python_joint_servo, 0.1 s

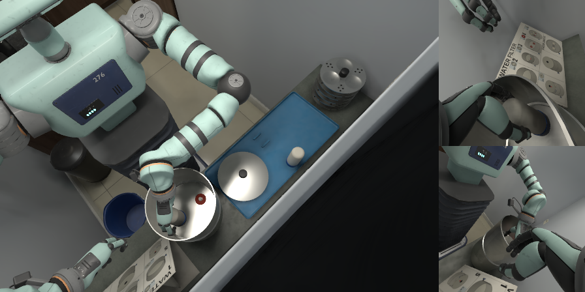R joints 93 77 -86 98 163 -82 -46, 429 -220 379, 0 0 -100, -17 99 0, 24, tips 13 21 104, 18 58 105, 3 58 106. L joints 78 27 -72 104 73 -82 79, 428 -82 260, 1 1 -100, -76 65 0, 57, tips 13 -5 105, 18 -74 106, 3 -74 105. Torso joints 372. Base. Camera 611 15 989, -31 20 -93, 68 73 -7
right.servo_j([1.624, 1.352, -1.493, 1.708, 2.848, -1.432, -0.805])
right.gripper.move(0.024)
right.move_thumb(0.013, 0.021, 0.104)
right.move_index(0.018, 0.058, 0.105)
right.move_middle(0.003, 0.058, 0.106)
left.servo_j([1.359, 0.473, -1.249, 1.813, 1.280, -1.430, 1.377])
left.gripper.move(0.057)
left.move_thumb(0.013, -0.005, 0.105)
left.move_index(0.018, -0.074, 0.106)
left.move_middle(0.003, -0.074, 0.105)
torso.move(0.372)
base.move(0.000, 0.000, 0.000)

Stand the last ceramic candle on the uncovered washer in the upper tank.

right.move_thumb(0.013, 0.022, 0.104)
left.servo_j([1.377, 0.479, -1.239, 1.817, 1.307, -1.442, 1.380])
